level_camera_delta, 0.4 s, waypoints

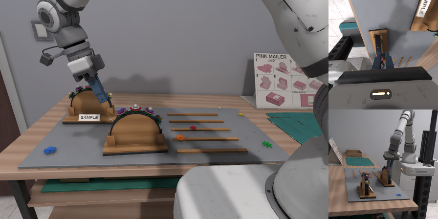R -171 194 497, 36 93 6, -15 -1 99, 11. Base. Camera 367, 2 41 91, 100 -5 0

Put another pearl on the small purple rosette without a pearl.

R533491485501499489497
